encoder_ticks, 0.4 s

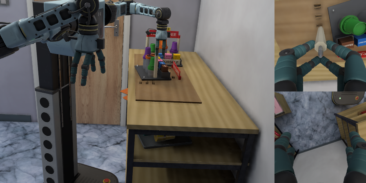R joints -49 80 75 124 99 -115 -63, 318 -411 309, 0 0 -100, 0 100 0, 112, tips 19 -66 131, 19 66 131, -19 66 131, -19 -66 131. L joints 82 98 -82 128 -89 89 136, 343 380 202, 1 0 -100, -26 96 -1, 17, tips 18 17 130, 19 -16 131, -19 -5 127, -19 6 127. Torso joints 778. Base. Camera 750 -1176 619, -30 87 -39, 94 35 6
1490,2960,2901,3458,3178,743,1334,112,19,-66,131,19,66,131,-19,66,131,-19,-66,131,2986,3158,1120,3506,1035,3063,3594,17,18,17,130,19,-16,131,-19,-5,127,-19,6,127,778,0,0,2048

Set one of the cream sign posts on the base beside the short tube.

1490,2963,2900,3456,3178,744,1334,112,19,-66,131,19,66,131,-19,66,131,-19,-66,131,3012,3379,1078,3613,1040,3049,3568,2,18,2,124,19,9,119,-19,8,120,-19,-8,120,778,0,0,2048
